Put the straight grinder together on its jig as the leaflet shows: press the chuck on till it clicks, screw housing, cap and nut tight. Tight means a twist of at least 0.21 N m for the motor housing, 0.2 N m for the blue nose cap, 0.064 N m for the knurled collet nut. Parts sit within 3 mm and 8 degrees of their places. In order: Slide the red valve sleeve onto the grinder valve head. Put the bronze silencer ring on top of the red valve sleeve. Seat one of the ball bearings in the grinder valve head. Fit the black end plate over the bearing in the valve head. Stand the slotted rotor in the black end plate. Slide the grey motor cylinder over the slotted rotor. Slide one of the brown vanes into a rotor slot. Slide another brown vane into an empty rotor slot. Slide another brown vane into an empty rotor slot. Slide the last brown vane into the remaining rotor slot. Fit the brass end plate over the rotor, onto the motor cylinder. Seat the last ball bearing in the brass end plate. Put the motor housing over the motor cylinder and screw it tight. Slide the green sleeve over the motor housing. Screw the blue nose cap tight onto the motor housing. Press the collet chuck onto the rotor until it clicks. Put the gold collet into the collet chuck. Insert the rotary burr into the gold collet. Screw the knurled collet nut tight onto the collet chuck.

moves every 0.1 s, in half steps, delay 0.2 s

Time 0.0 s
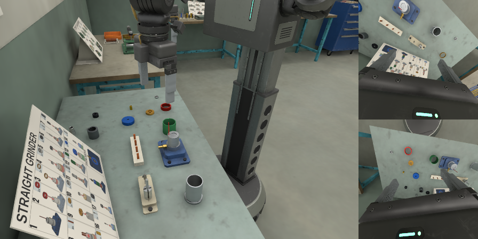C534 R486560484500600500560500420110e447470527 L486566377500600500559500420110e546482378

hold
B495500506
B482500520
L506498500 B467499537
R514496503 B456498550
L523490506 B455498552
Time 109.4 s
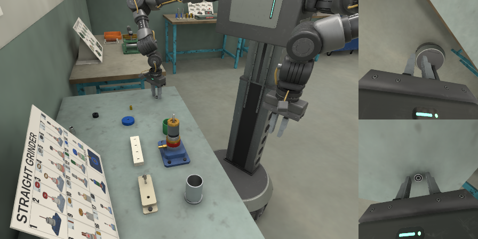C534 R470652533500600500427500568029e448540573 L579611395500600500428500570018e626511370

R502496498
R503478486
R507460467
R517448430
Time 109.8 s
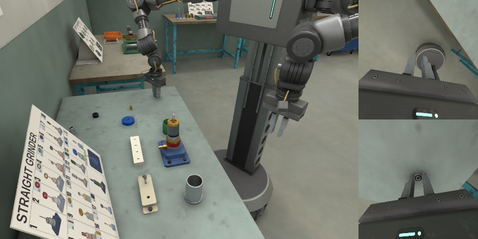C534 R470651532500600500427500568021e448539573 L579611395500600500428500570018e626511370

R524448400
R527448381e488482377
R528448377e496478370
R528446375e504476371
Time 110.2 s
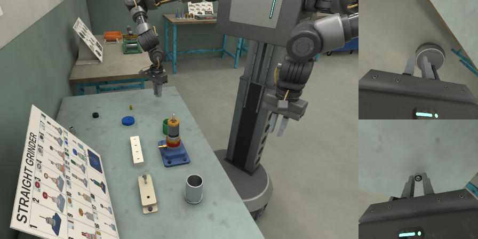C534 R474641514500600500427500568021e446536557 L579611395500600500428500570018e626511370

R528448379e512474377
R527448381e519468382
R528446377
R528448377
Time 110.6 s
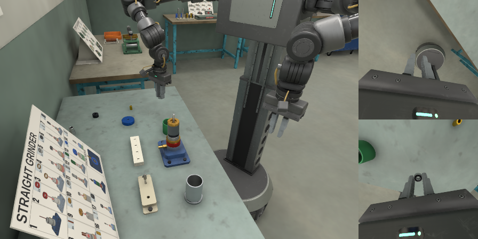C534 R480630489500600500427500568021e448531532 L579611395500600500428500570018e625511370

R528448379
R528448379
R528446377
R528446379
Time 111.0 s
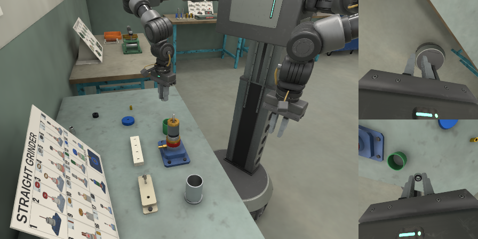C534 R485619465500600500427500568021e455524510 L579611394500600500428500570018e625511370

R528446379e567446404
R528448377e575444406
R528446377e583452411
R529450381e592470416
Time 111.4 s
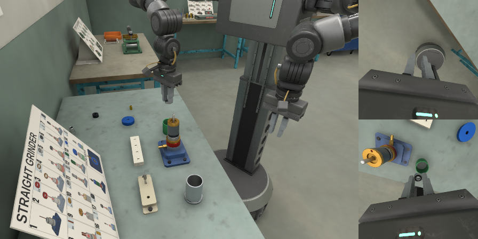C534 R491609440500600500427500568021e468515491 L579611395500600500428500570018e625511370

R525462392e592482424
R516494426
R507524463
R499530490
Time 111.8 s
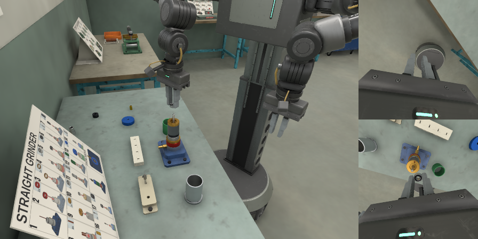C534 R496602419500600500427500568021e486511476 L579611394500600500428500570018e625511370

hold
hold
hold
hold
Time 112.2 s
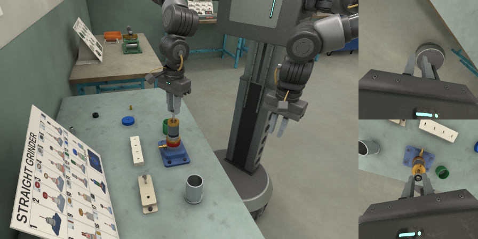C534 R496605417500600500427500568021e488514474 L579611395500600500428500570018e625511370

hold
hold
R498504502
R500508502
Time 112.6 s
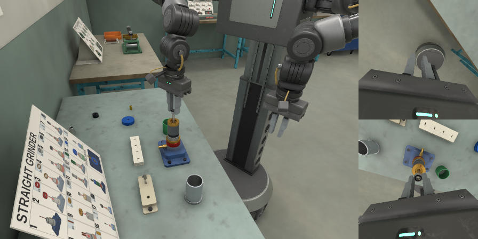C534 R496605417500600500427500568021e488514474 L579611394500600500428500570018e626511370

R500510502
R500510502
R500508500
R500508500
